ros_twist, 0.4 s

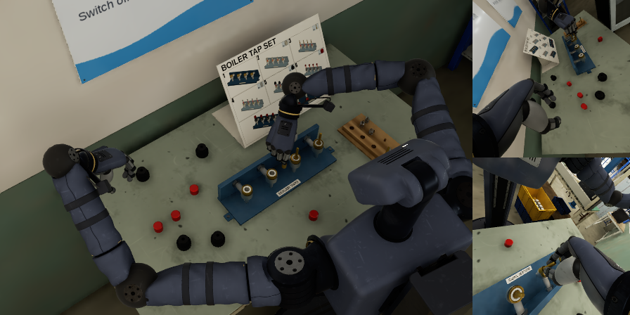R 443 21 966, -1 0 -100, -71 70 0, 0, tips 15 37 124, 16 55 125, 6 46 63, -10 43 56, -22 41 51. L 480 481 1093, 1 0 -100, -44 90 0, 35, tips 15 -22 124, 24 -72 125, 6 -72 126, -10 -40 66, -21 -39 59. Base. Camera -253 512 2139, 53 -25 -81, -43 -90 0

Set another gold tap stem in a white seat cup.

right_twist: {linear: {x: 0.023, y: 0.066, z: -0.037}, angular: {x: 0.00, y: 0.00, z: 0.00}}
right_gripper: {position: 0.000}
right_thumb: {thumb_x: 0.000, thumb_y: 0.000, thumb_z: 0.000}
right_index: {index_x: 0.000, index_y: 0.000, index_z: 0.000}
right_middle: {middle_x: 0.000, middle_y: 0.000, middle_z: 0.000}
right_ring: {ring_x: 0.000, ring_y: 0.000, ring_z: 0.000}
right_little: {little_x: 0.000, little_y: 0.000, little_z: 0.000}
left_twist: {linear: {x: 0.000, y: 0.000, z: 0.000}, angular: {x: 0.00, y: 0.00, z: 0.00}}
left_gripper: {position: 0.035}
left_thumb: {thumb_x: 0.000, thumb_y: 0.000, thumb_z: 0.000}
left_index: {index_x: 0.000, index_y: 0.000, index_z: 0.000}
left_middle: {middle_x: 0.000, middle_y: 0.000, middle_z: 0.000}
left_ring: {ring_x: 0.000, ring_y: 0.000, ring_z: 0.000}
left_little: {little_x: 0.000, little_y: 0.000, little_z: 0.000}
cmd_vel: {linear: {x: 0.000, y: 0.000}, angular: {z: 0.000}}
